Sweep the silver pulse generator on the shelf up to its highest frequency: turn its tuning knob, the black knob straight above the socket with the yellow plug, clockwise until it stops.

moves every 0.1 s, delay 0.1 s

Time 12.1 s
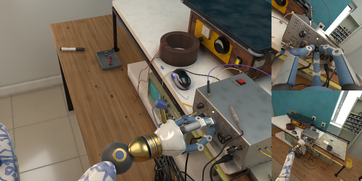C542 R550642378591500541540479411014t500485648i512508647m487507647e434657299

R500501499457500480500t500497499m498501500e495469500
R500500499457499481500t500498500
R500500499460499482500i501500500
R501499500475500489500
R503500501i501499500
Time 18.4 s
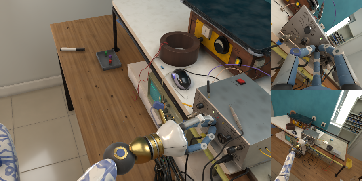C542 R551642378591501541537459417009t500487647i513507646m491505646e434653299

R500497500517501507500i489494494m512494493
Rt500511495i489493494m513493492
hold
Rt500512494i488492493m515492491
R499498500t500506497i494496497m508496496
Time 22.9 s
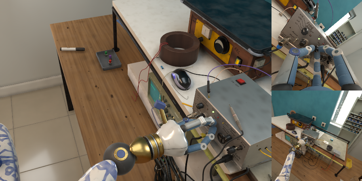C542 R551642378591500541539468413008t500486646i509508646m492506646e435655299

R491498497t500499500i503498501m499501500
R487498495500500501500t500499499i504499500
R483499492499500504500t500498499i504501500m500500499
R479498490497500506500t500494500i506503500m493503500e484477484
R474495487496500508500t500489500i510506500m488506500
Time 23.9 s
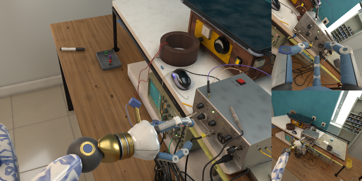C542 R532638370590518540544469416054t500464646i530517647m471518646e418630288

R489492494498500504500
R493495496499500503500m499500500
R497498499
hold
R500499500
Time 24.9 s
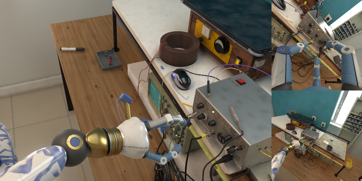C542 R526634367588526539546470417059t500463646i533519647m468519646e410619289

hold
hold
hold
hold
hold
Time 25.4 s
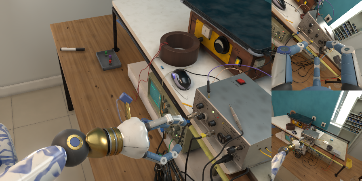C542 R526634367588526539546470417059t500463646i533519647m468519646e410619289

done
